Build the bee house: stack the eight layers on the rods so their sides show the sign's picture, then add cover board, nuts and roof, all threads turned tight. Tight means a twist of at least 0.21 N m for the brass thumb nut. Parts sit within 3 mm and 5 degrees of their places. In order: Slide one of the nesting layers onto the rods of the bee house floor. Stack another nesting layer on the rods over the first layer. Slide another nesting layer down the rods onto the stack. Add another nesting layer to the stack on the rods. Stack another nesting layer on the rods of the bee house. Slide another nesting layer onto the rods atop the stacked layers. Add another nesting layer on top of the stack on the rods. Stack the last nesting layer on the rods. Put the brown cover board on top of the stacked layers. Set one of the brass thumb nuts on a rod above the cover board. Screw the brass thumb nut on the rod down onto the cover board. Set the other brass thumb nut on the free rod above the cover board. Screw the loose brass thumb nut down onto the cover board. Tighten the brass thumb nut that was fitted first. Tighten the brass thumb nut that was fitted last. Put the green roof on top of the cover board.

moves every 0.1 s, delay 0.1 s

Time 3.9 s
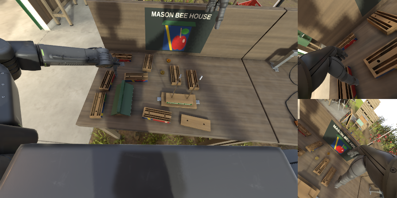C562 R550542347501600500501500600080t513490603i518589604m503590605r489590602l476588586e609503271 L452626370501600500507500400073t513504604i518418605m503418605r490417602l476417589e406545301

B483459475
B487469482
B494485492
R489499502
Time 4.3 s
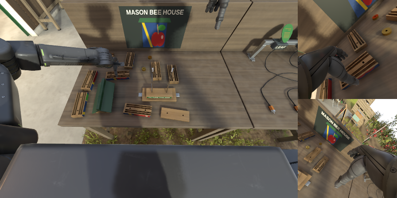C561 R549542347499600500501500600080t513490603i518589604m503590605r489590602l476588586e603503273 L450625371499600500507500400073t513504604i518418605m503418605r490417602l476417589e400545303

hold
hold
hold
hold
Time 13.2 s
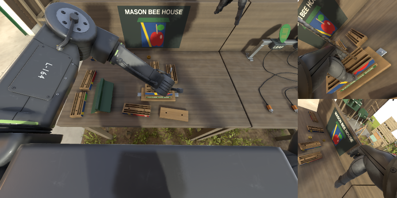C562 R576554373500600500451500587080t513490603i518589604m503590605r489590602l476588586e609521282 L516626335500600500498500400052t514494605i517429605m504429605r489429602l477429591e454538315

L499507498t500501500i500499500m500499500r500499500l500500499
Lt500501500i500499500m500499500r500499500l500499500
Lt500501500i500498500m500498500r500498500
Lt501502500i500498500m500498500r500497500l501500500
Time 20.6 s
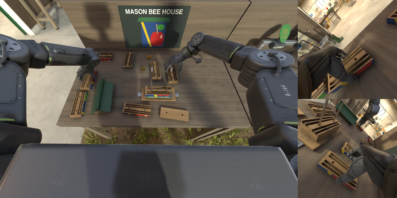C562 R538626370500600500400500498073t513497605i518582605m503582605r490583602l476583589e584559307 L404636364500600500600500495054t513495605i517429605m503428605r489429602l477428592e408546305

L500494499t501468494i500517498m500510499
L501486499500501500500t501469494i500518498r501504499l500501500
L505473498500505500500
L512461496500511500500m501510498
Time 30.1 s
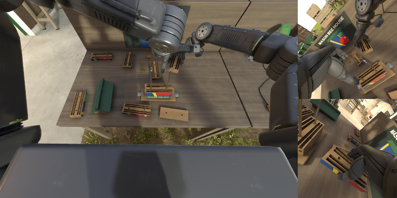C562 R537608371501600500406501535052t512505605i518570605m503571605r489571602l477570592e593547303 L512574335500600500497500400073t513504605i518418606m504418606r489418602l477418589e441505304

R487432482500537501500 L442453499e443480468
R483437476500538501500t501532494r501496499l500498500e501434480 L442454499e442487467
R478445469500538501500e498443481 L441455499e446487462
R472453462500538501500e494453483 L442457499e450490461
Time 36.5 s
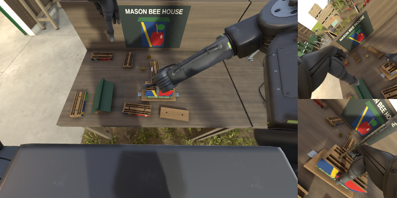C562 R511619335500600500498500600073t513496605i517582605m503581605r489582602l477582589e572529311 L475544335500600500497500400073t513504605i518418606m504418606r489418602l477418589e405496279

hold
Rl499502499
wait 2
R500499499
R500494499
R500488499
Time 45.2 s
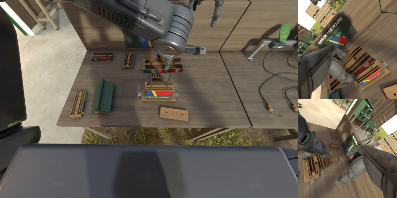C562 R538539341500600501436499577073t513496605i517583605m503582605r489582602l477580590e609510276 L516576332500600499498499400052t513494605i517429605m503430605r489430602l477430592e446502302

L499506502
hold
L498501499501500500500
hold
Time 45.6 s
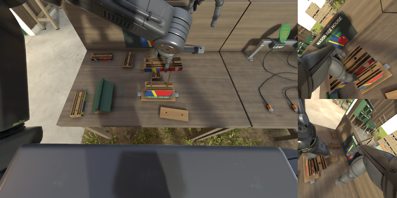C562 R538539341500600501437499577073t513496605i517583605m503582605r489582602l477580590e609510276 L517578335500600499498499400052t513494605i517429605m503430605r489430602l477430592e446504303

hold
L499502499500501500500t498470495
L499504499500503500500
L498507500500504500500
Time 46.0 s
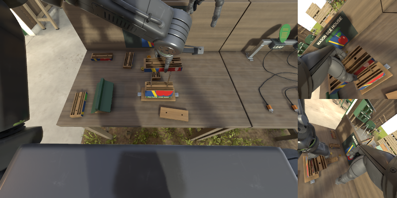C562 R538539341500600501436499577073t513496605i517583605m503582605r489582602l477580590e609510276 L517578335500600500498500400052t513494605i517429605m503430605r489430602l477430592e446504303

L498508500
L498508500
L499507499t501469495i500516498r500505499
hold
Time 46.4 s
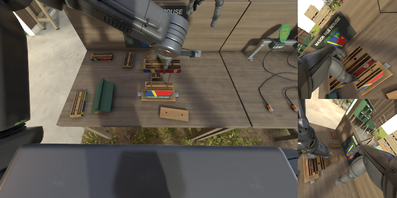C562 R538539341500600501436499577073t513496605i517583605m503582605r489582602l477580590e609510276 L516581335500600500494500400052t512495605i517430605m503430605r489430602l477430592e446505304

hold
hold
hold
L499504499
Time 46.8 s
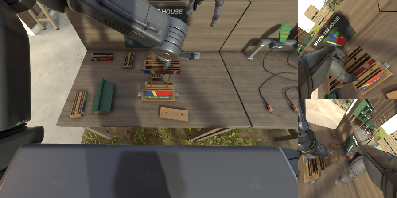C562 R538539341500600501437499577073t513496605i517583605m503582605r489582602l477580590e609510276 L516582335500600500494500400052t512495605i517430605m503430605r489430602l477430592e446506305

L499510499e504503502
L499522499
L499532499
L499543498t502469495m501509498
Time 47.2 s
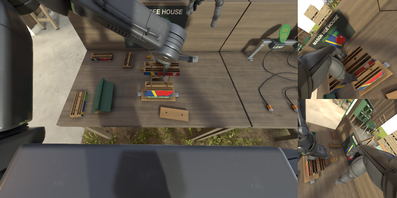C561 R538539341500600501436499577073t513496605i517583605m503582605r489582602l477580590e609510276 L516586335500600500494500400052t512495605i517430605m503430605r489430602l477430592e447507305

L499550498e507539519
L499552498e506543519
L499551498e508541516
L499543498
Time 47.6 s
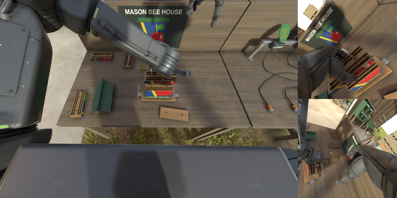C562 R538539341500600501437499577073t513496605i517583605m503582605r489582602l477580590e609510276 L516601335500600499494499400052t513495605i518430605m504430605r489430602l477430592e450516310

L499534498
L499524498
L499517498t501476497i500512499m500507499r500504500e500518505
L499510499t500492500i500504500m500502500r500501500e499515504
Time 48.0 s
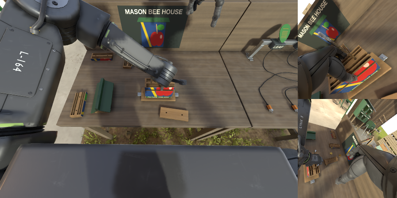C562 R538539341500600501437499577073t513496605i517583605m503582605r489582602l477580590e609510275 L516612335500600500494500400052t513495605i518430605m504430605r489430602l477430592e452525313

L499505499500499500500t500501500i500499500m500499500r500499500l500499500
Lt499501500i500499500m500499500r500499500l500498500
Lt499501500i500498500m500498500r500498500l500497500
Lt500502500i500498500m500498500r500497500
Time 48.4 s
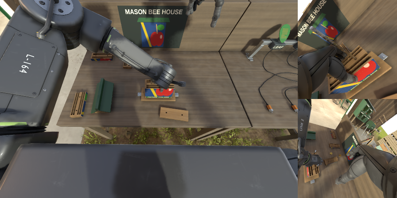C562 R538539341500600501436499577073t513496605i517583605m503582605r489582602l477580590e609510276 L516614335500600500495500400057t513497605i518428605m504428605r489429602l477427592e452528314

L499500499t500505500i500494500m500493500r500493500l500494499
Lt500507500i500491500m500490500r500490500l500491497
Lt500505500m500492500r500491500
Lt500502500
hold
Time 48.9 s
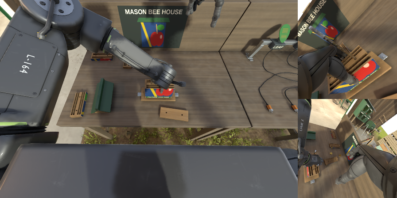C562 R538539341500600501437499577073t513496605i517583605m503582605r489582602l477580590e609510276 L516614335500600500495500400072t513504605i518419606m504419605r489419602l477419589e452529314

hold
L499494499500500499500
L499487499
L499473499
L499460499e490474493
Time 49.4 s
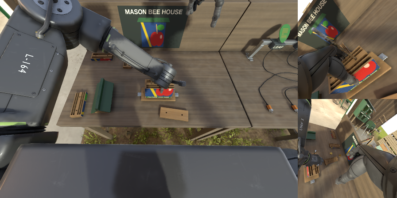C562 R538539341500600501436499577073t513496605i517583605m503582605r489582602l477580590e609510276 L516614335500600500495500400073t513504605i518418606m504418605r489417602l477418589e451528314

L499445499e488465489
L498434499e485459485
L498427498
L495428499
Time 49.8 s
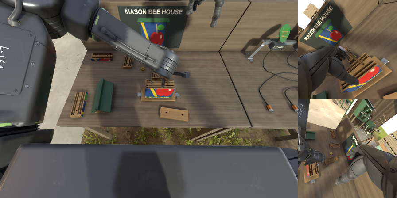C562 R538539341500600501436499577073t513496605i517583605m503582605r489582602l477580590e609510275 L516599335500600500495500400073t513504605i518418606m504418605r489417602l477418589e448519311

L480449501500499500500
L461475505500497500500e464482487
L445499509500495500500e456492489
L435513510500494500500e450501490
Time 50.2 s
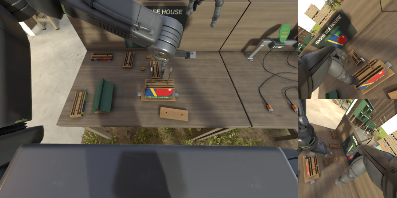C561 R538539341500600501436499577073t513496605i517583605m503582605r489582602l477580590e609510276 L512581336501600500496500400073t513504605i518418606m504418605r489417602l477418589e439509307

L430520511500494500500e447508490
L429523510500494500500e445513488
L428524510500494500500e445514485
L429524510500494501500
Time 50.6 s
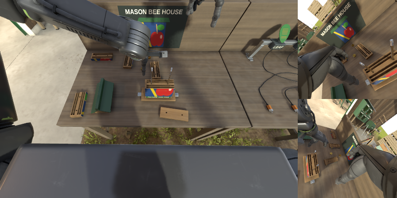C562 R538539341500600501436499577073t513496605i517583605m503582605r489582602l477580590e609510276 L492586340501600500502500400073t513504605i518418606m504418605r489417602l477418589e424510303

L429524511500494501500e443525481
L429524511500494501500e441538479
L428525511500494500500e441542474
L428525511500494500500e445544470
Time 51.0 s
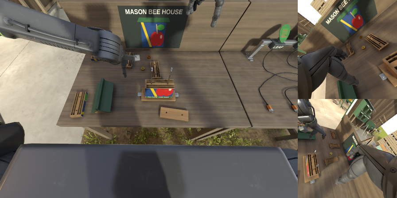C561 R538539341500600501436499577073t513496605i517583605m503582605r489582602l477580590e609510276 L470593343501600500508500400073t513504605i518418606m504418605r489417602l477418589e406517298

L428525511500494500500e450544466
L429524511500494501500e455544464
L429524511500493501500e460542462
L428524511500493501500e469533464
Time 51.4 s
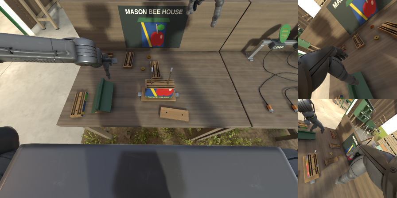C562 R538539341500600501436499577073t513496605i517583605m503582605r489582602l477580590e609510276 L449601347501600500514500401073t513504605i518418606m504418605r489417602l477418589e390531287

L428525511500493501500e475525467
L428524511501494501500e480518469
L429524511501494501500e485517475
L429525510501494500500e488517478
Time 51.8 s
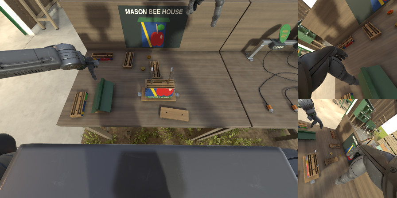C562 R538539341500600501436499577073t513496605i517583605m503582605r489582602l477580590e609510276 L429608351501600499520499402073t513504605i518418606m504418605r489417602l477418589e381540277

L429524511500494500500e491515483
L429524511500493500500
L429523511500494501500
L430523511501494501500
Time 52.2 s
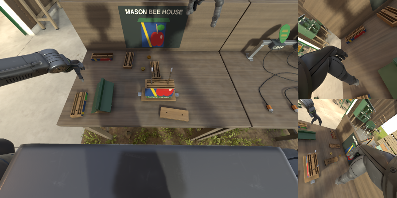C561 R538539341500600501436499577073t513496605i517583605m503582605r489582602l477580590e609510276 L404617355501600500527499404073t513504605i518418606m504418605r489417602l477418589e377545270

L436521510501494501500
L443518509501495501500
L457513507501496501500
L470509505
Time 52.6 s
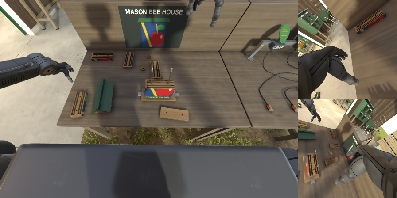C561 R538539341500600501437499577073t513496605i517583605m503582605r489582602l477580590e610510276 L386623358501600500532499405073t513504605i518418606m504418605r489417602l477418589e377547269

L483504503
L492502501500499500500
hold
hold
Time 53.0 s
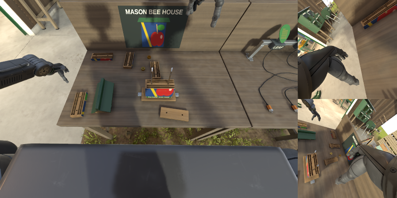C561 R538539341500600501437499577073t513496605i517583605m503582605r489582602l477580590e610510276 L376626360501600500535500406073t513504605i518418606m504418605r489417602l477418589e377548271

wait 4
L502498499
hold
hold
L502499499
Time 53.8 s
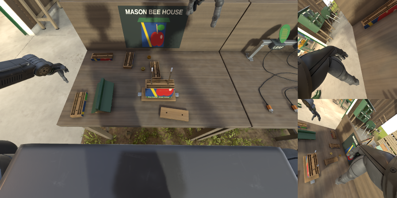C561 R538539341500600501436499577073t513496605i517583605m503582605r489582602l477580590e610510276 L376626360501600500535500406073t513504605i518418606m504418605r489417602l477418589e377548271

hold
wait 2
B500500499
B503503491
B509508476
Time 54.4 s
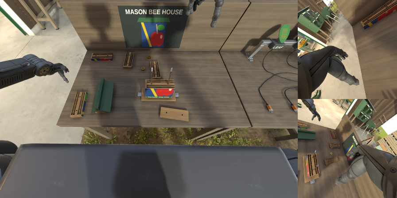C561 R538539341500600501436499577073t513496605i517583605m503582605r489582602l477580590e609510276 L376626360501600500535500406073t513504605i518418606m504418605r489417602l477418589e377548271

B515513458
B521516444
B524519436
B525520433
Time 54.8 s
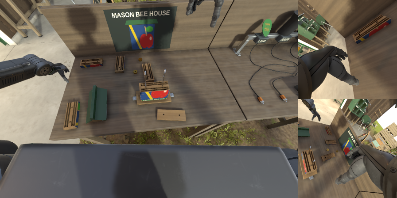C561 R538539342500600501436499577073t513496605i517583605m503582605r489582602l477580590e609510278 L376626361501600500535500406073t513504605i518418606m504418605r489417602l477418589e378549268

B524519434
R502498496500500500500 B522517441
B517514453
L501498498 B511509470
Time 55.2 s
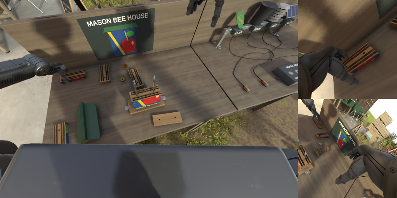C562 R538539341500600500437500577073t513496605i517583605m503582605r489582602l477580590e610510275 L377627360501600500535500406073t513504605i518418606m504418605r489417602l477418589e378548271

B505504487
hold
R501499497
hold
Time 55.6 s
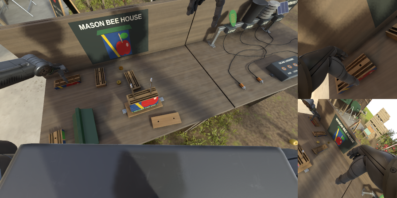C562 R538539341500600500437500577073t513496605i517583605m503582605r489582602l477580590e610510275 L376626360501600500535500407073t513504605i518418606m504418605r489417602l477418589e377548270

hold
hold
hold
hold
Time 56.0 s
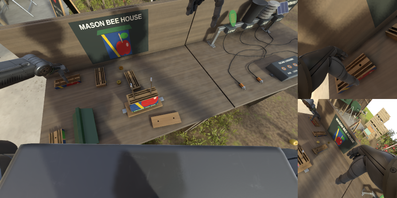C562 R538539341500600500436500577073t513496605i517583605m503582605r489582602l477580590e609510276 L376626360501600500535500406073t513504605i518418606m504418605r489417602l477418589e378548271

hold
L500503497
L498508497500500501500
L497517495500499501500
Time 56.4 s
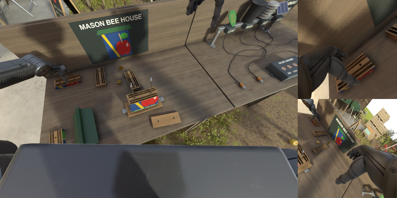C561 R538539341500600500437500577073t513496605i517583605m503582605r489582602l477580590e609510276 L376627360501600500535500406073t513504605i518418606m504418605r489417602l477418589e377549271

L497524495
L498525496
L499520497
L500512499
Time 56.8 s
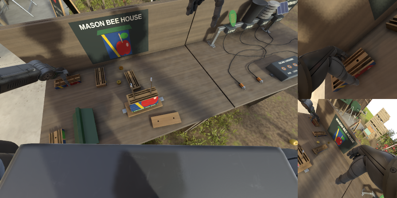C561 R538539341500600500437500577073t513496605i517583605m503582605r489582602l477580590e609510276 L375634359500600500536500407073t513504605i518418606m504418605r489417602l477418589e378551272

hold
L501502499
Lt500498500i500502500m500502500r501503500l500502501
Lt500492500i500508500m500508500r501509500l500507503
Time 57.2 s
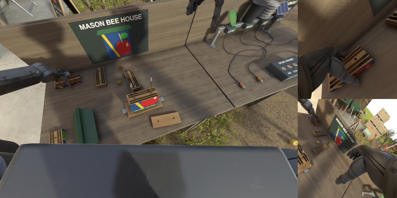C561 R538539341500600500437500577073t513496605i517583605m503582605r489582602l477580590e609510276 L375636359500600500536500407073t513504605i518418606m504418605r489417602l477418589e379552273

Lt500489500i500511500m500512500r500512500l500511503
Lt500489500i500511500m500512500r500512500l500511502
Lt500491500i500504500m500505500r500505500l500504500
Lt500496500i500501500m500500499r500501500l499502500
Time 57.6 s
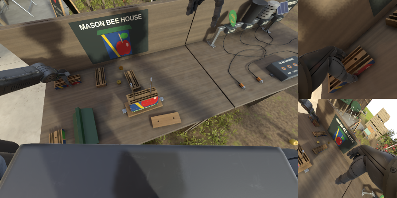C561 R538539341500600500437500577073t513496605i517583605m503582605r489582602l477580590e609510276 L375636359500600500536500407055t513496605i518428606m504429606r489429602l477429592e379552273

Lt500483499i500506500m500502499r500501500
Lt501472496i500513499m500506499r500503500
L500498499t501469495i500515499m500508499l500502500
L500493499t500469494i500517498m500510499r500504500l501502500
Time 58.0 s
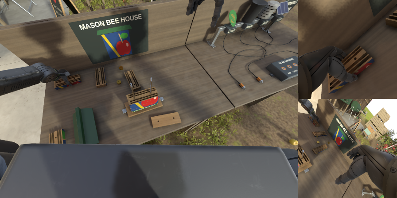C561 R538539341500600500437500577073t513496605i517583605m503582605r489582602l477580590e609510276 L375636359500600500536500407053t514493605i518428606m504428605r489428602l477429592e379552273

L502487498i499518498m500511499
L513480495l501503500
L526475490
L541470486
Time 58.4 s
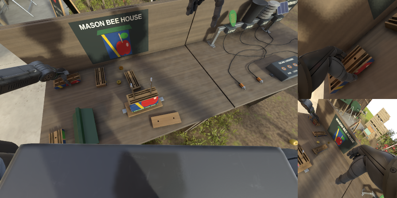C562 R538539341500600500437500577073t513496605i517583605m503582605r489582602l477580590e609510276 L376634358500600500536500407052t514493605i517428605m503429605r489429602l477430592e378551272

L552466482500501500500
L559464480
L563463479e496491492
L564463478t499469494r501504499l499502500e498491497
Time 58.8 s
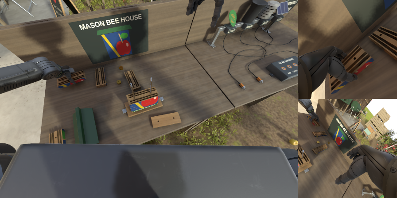C561 R538539341500600500436500577073t513496605i517583605m503582605r489582602l477580590e609510276 L389624354500600500536500407052t514493605i517428605m503429606r489429602l477431591e376549266

L565463478500501500500e501491502
L564464477e504490507
L564464477
L564464477500501500500
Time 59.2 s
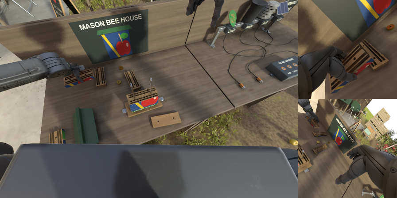C561 R538539341500600500437500577073t513496605i517583605m503582605r489582602l477580590e609510276 L411612347500600500535501406052t513493605i517428605m503429606r490429602l477433591e375546266

L564464477
L565464477t498469494i501517498r500505500l501500500e514484530
L565464478500501499500e521473536
L565464478e527462540
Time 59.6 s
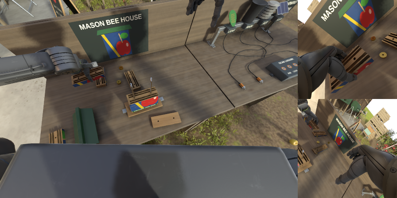C561 R538539341500600500437500577073t513496605i517583605m503582605r489582602l477580590e609510276 L431601340500600501535501406052t512493605i518429605m503428606r490428602l477433591e378543272

L564464478e535449541
L564464477499501500500e544439540
L563464476e552434536
L563464476499501501500t501469494m501511498r500505500l499501500e560429529
